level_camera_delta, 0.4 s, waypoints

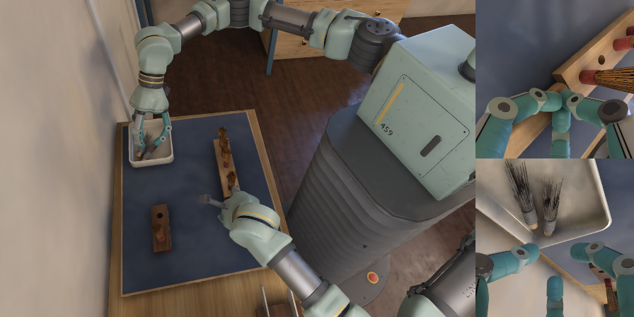R -210 665 502, -16 87 -47, 70 -24 -67, 36, tips 0 -26 146, 23 13 147, -22 13 146. L 29 718 341, -13 81 57, -15 -58 80, 3, tips 0 13 147, 7 3 141, -7 4 141. Base. Camera 756, 4 83 56, 100 -5 0

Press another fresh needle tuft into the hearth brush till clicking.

R542463353552499483501t500501500i500500500m500500500 L502513500499500499498t500496498i499490503m502490503 B500500500
